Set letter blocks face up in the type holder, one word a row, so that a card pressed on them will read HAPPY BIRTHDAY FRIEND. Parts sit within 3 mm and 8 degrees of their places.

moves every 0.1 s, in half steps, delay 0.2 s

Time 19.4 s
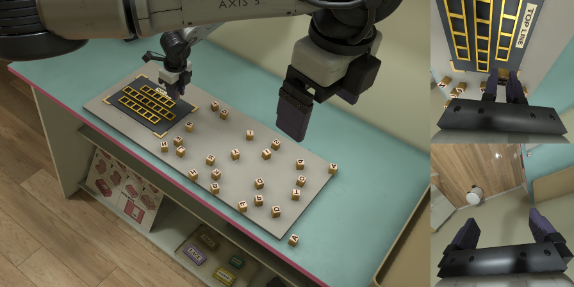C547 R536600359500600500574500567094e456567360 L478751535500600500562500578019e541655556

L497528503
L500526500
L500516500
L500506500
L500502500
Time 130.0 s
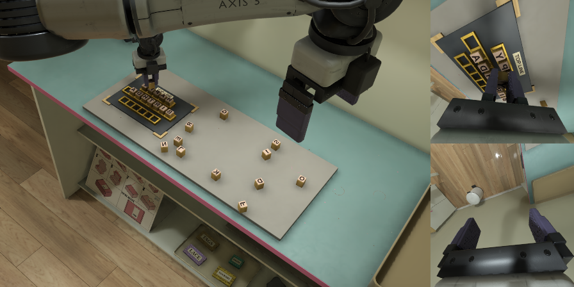C547 R537600359500600500574500567094e456567360 L456750547500600500589500546019e514656574

L451508511500456500500
L470516506500474500500
L488526501500488502500
L496532501
L502528500500500500500
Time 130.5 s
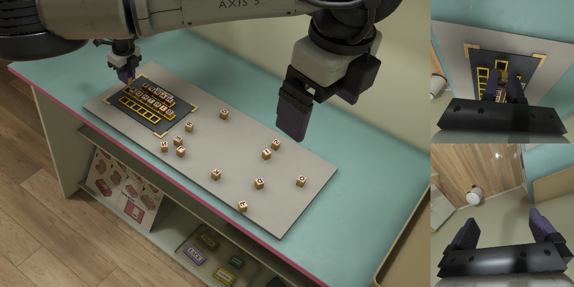C547 R537600359500600500574500567094e456567360 L441752550500600500562500578019e501658576

L500518500
L500510500
hold
hold
hold
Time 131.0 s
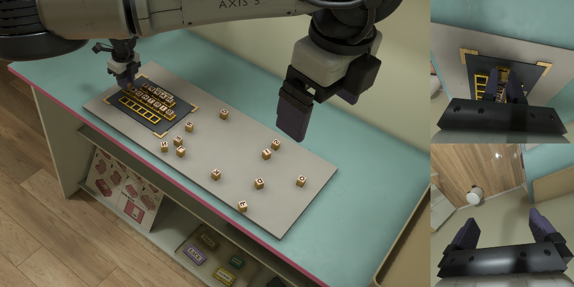C547 R537600359500600500574500567094e456567360 L441757550500600500562500579019e500660575

L500506500
L500512500
L500516500
L500516500
hold
hold
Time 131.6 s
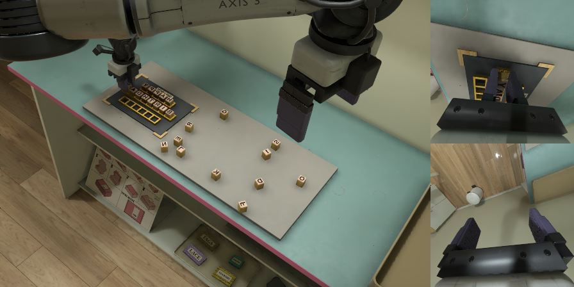C547 R537600359500600500574500567094e456567360 L441760550500600500562500578019e499661574

hold
L500502500500500500511
hold
hold
hold
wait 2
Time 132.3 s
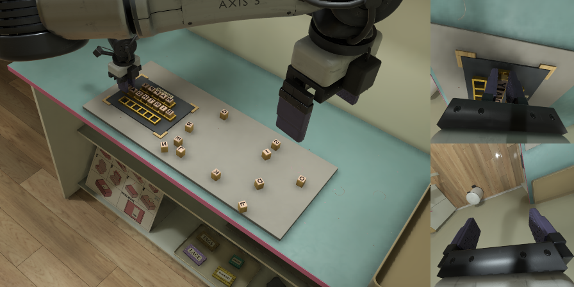C547 R537600359500600500574500567094e456567360 L441761550500600500562500578028e499662574

L500490500
L500476500e511492503
L505466495500504500500
L514466484500514500500
L532474463500530500500
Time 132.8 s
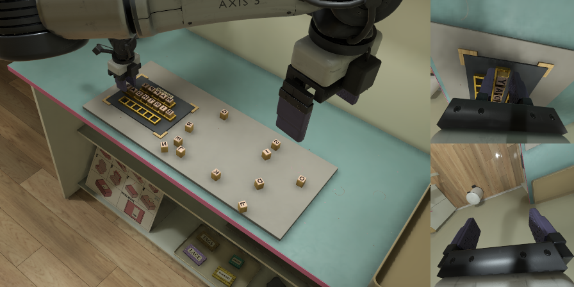C547 R537600359500600500574500567094e456567360 L441757550500600500563500578030e501660575

L551488441500548500500
L570498420500564500500e566520460
L581502405500574500500e575524448
L586502399500578500500e578522441
L587500397500580500500e577518437
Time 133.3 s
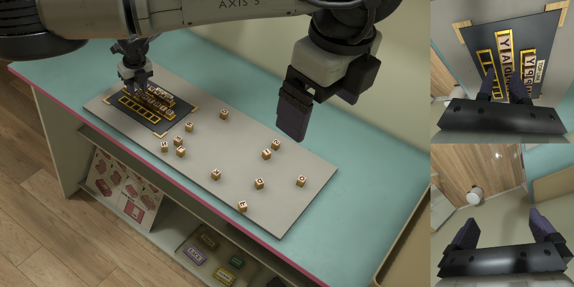C547 R537600359500600500574500567094e456567360 L456753533500600500591500541030e515663567

L588500399500580500500e576514433
L587500397500580500500e573510430
L583500404500576500500e566506429
L573500415500568500500e558502436
L556502436500554500500e544500447
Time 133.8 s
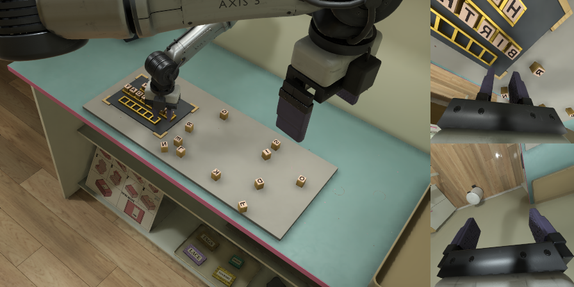C547 R537600359500600500574500567094e456567360 L478753506500600500596500470030e535666549

L536504456500536500500
L519508479500520500500
L506510492
L500510500
hold
